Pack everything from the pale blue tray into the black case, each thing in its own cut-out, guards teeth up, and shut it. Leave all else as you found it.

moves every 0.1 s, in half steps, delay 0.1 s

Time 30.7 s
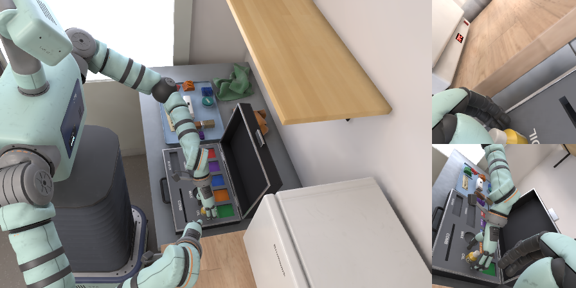C552 R505700324503599510532489594050t513508605i518570606m503571605e441696275 L518748369500600499448501585048t513491604i518431605m503431605e475693455

L498460503
L496446509500498500500
L495440518500494500500
L491452549500484500500
L485470584499474502500
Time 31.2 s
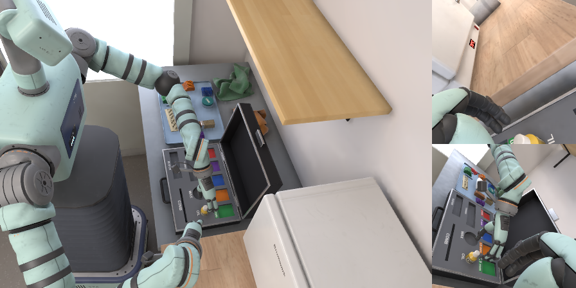C552 R505700324503599510532489594050t513508605i518570606m503571605e441696275 L517736372501600499444501583048t513491604i518431605m503431605e477688459

L482484606499468502500
L480494619502466501500
L479498624502466501500
L479498624501466503500
L479500624502466504500
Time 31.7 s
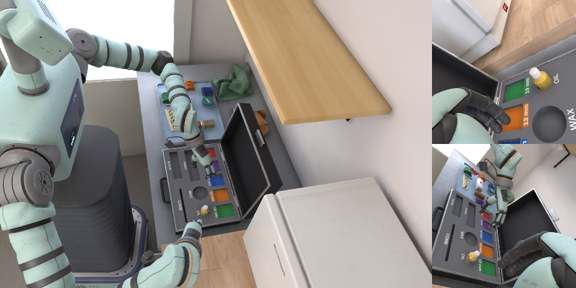C552 R505700324503599510532489594050t513508605i518570606m503571605e441696275 L512734406500600499420501559048t513491604i518431605m503431605e467688490

L479500624503468502500
L479500624502468501500
L478500625502468501500
L478500625502468501500
L479498624501466503500
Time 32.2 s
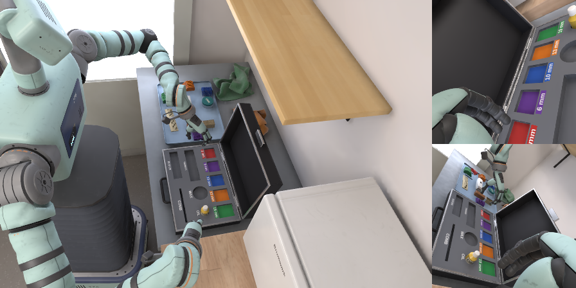C552 R505700324503599510532489594050t513508605i518570606m503571605e441696275 L507734440500600500405500532048t513491604i518431605m503431605e448682513

L479498624501466503500
L480498622502468501500
L480498622502468501500
L480500622502468501500
L479504616502462501500
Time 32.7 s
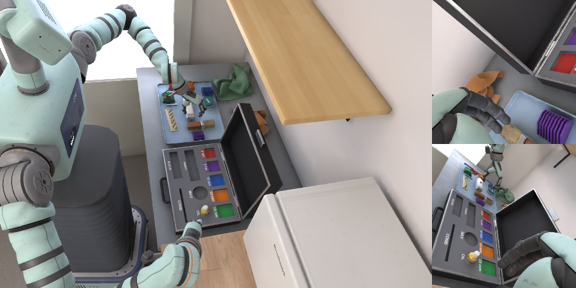C552 R505700324503599510532489594050t513508605i518570606m503571605e441696275 L502734471499600499400499504048t513491604i518431605m503431605e432671524

L482512606502460501500e462460513
L486532585502474501500
L489548563
L493546536
L495534514500500500500
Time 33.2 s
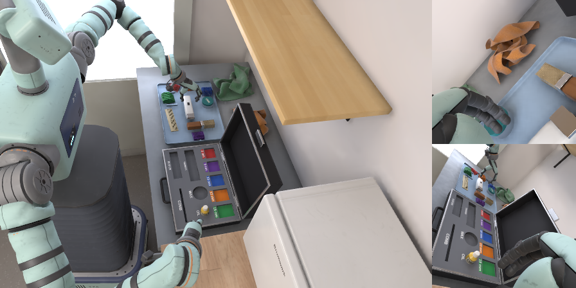C552 R505700324503599510532489594050t513508605i518570606m503571605e441696276 L498742495498600499402498481048t513491604i518431605m503431605e421663528

L498518503
hold
hold
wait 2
L498498499
L499498497
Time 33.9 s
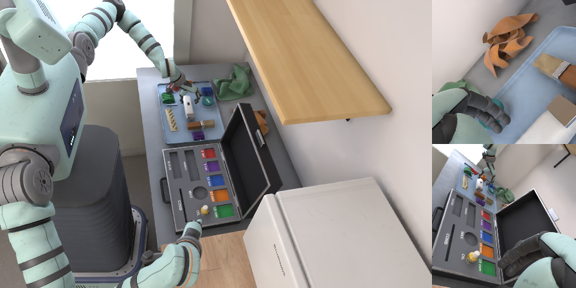C552 R505700324503599510532489594050t513508605i518570606m503571605e441696276 L498746496498600499402498481048t513491604i518431605m503431605e421666527

hold
hold
hold
L497512498
L494526498
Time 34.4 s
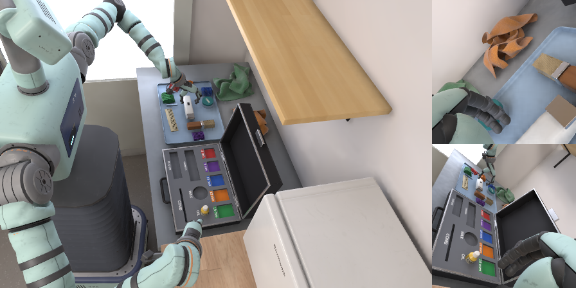C552 R505700324503599510532489594050t513508605i518570606m503571605e441696276 L498748495498600499402498481048t513491604i518431605m503431605e421667527

L496528499
L498524499500498500500
L498514499
hold
hold
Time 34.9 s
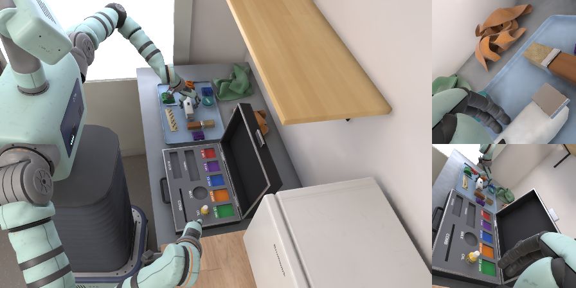C552 R505700324503599510532489594050t513508605i518570606m503571605e441696276 L498753495497600499402497480048t513491604i518431605m503431605e422672526

hold
Lt500494500i500505500m501505500
hold
Li500505500
Lt500496500i500505500m500505500
Lt500496500i500505500m500505500
Lt500496500i500505500m500505500
